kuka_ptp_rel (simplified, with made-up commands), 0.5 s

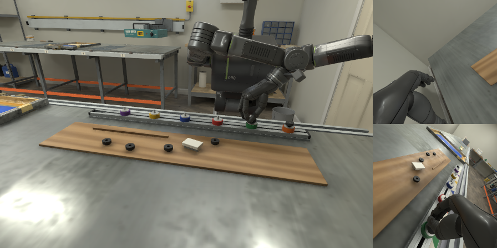R joints 122 -9 -103 78 -80 116 -16, 479 37 47, 1 -1 -100, 13 -99 1, 0, tips 26 51 118, 23 55 124, 6 57 125, -10 43 56, -22 42 50. L joints 137 60 -71 86 87 -106 25, 504 383 333, 0 0 -100, -100 0 0, 96, tips 15 12 123, 21 -106 124, 4 -106 125, -13 -107 122, -28 -104 102. Torso joints 133. Base. Camera 1186 -51 337, -89 -17 -42, -20 98 2

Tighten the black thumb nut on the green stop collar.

R: PTP_REL {A1 -0.02, A2 0.22, A3 -0.29, A4 -0.26, A5 -0.14, A6 0.17, A7 -0.13}
R: SET_thumb({thumb_x 0.8, thumb_y -1.6, thumb_z 0.7})
R: SET_index({index_x 0.5, index_y 1.0, index_z 1.5})
R: SET_middle({middle_x 0.1, middle_y 0.4, middle_z 0.3})
L: PTP_REL {A1 -0.08, A2 -0.09, A3 -0.06, A4 -0.12, A5 -0.05, A6 0.08, A7 -0.05}
